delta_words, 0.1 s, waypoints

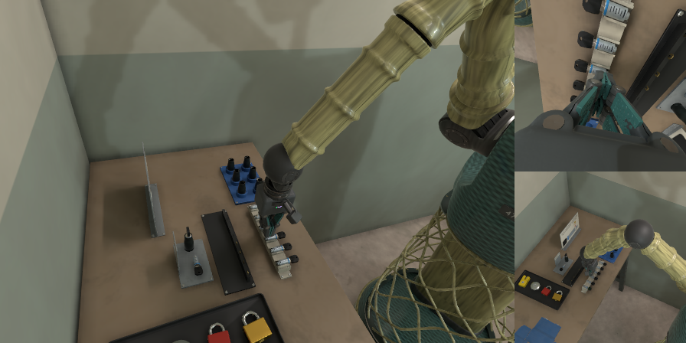R 79 617 564, -4 99 14, -94 1 -34, 0. Base. Camera 676, 5 61 79, 100 -9 0

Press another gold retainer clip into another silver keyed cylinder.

R down 1 tipaway 0 B499500500
